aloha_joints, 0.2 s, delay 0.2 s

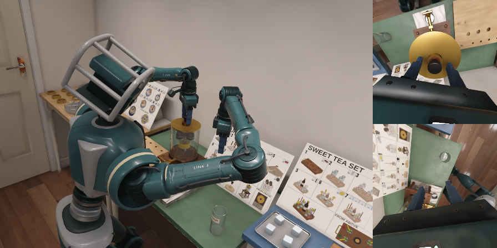R joints 113 36 -86 100 112 -104 114, 421 -138 369, 1 0 -100, -74 -67 -1, 52. L joints 113 35 -86 99 -68 103 -127, 423 131 365, 1 0 -100, 25 97 0, 60. Torso joints 356. Base. Camera -192 -809 907, 49 74 -45, 85 -52 7
[1.974, 0.617, -1.504, 1.734, -1.194, 1.800, -2.217, 0.54, 1.979, 0.637, -1.494, 1.744, 1.952, -1.814, 1.998, 0.48, 0.356, 0.000, 0.000, 0.000]

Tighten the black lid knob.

[2.013, 0.607, -1.515, 1.707, -1.166, 1.812, -2.230, 0.54, 1.977, 0.639, -1.495, 1.748, 1.951, -1.811, 1.999, 0.48, 0.357, 0.000, 0.000, 0.000]
